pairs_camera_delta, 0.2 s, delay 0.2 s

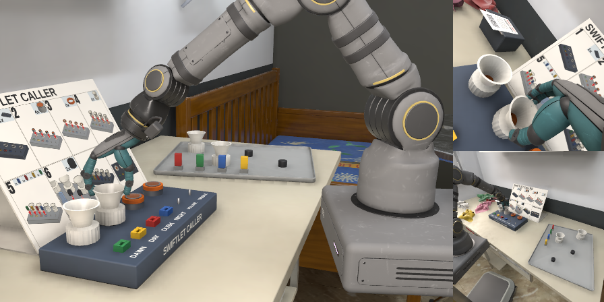R -213 70 907, 0 97 23, -100 -1 4, 49, tips 13 10 104, 20 71 105, 6 71 105. Base. Camera 395, 1 -97 -24

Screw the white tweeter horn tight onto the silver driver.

position x=-1 y=-2 z=+0 rotation rx=+0.1 ry=+49.6 rz=+12.4 grip=-18 thumb thumb_x=+0 thumb_y=+6 thumb_z=+0 index index_x=-1 index_y=-8 index_z=+0 middle middle_x=+0 middle_y=-7 middle_z=-1 | base forward=+0 left=+0 turn_left=+0.0
